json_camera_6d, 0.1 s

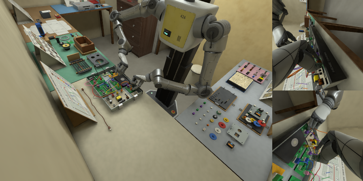R -144 -139 981, -59 78 20, 64 60 -48, 10, tips 16 32 134, 16 70 136, 7 47 80, -11 43 71. L -33 -21 994, -62 76 18, 65 63 -43, 3, tips 16 -37 134, 17 -63 135, 7 -49 67, -12 -47 60. Base. Camera 760, 7 -67 -74
{"right": {"position": [-0.144, -0.139, 0.981], "rotation": [0.497, 0.152, 0.854, 0.639, 0.602, -0.479], "gripper": 0.010, "thumb": [0.016, 0.032, 0.134], "index": [0.016, 0.070, 0.136], "middle": [0.007, 0.047, 0.080], "ring": [-0.011, 0.043, 0.071]}, "left": {"position": [-0.033, -0.021, 0.994], "rotation": [0.440, 0.147, 0.886, 0.646, 0.633, -0.426], "gripper": 0.003, "thumb": [0.016, -0.037, 0.134], "index": [0.017, -0.063, 0.135], "middle": [0.007, -0.049, 0.067], "ring": [-0.012, -0.047, 0.060]}, "base": [0.000, 0.000, 0.000]}

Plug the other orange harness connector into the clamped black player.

{"right": {"position": [-0.144, -0.139, 0.981], "rotation": [0.498, 0.152, 0.854, 0.639, 0.602, -0.479], "gripper": 0.010, "thumb": [0.016, 0.032, 0.134], "index": [0.016, 0.069, 0.135], "middle": [0.007, 0.047, 0.080], "ring": [-0.011, 0.043, 0.071]}, "left": {"position": [-0.033, -0.021, 0.994], "rotation": [0.440, 0.147, 0.886, 0.647, 0.633, -0.426], "gripper": 0.006, "thumb": [0.016, -0.035, 0.134], "index": [0.017, -0.066, 0.135], "middle": [0.006, -0.049, 0.067], "ring": [-0.012, -0.047, 0.060]}, "base": [0.000, 0.000, 0.000]}
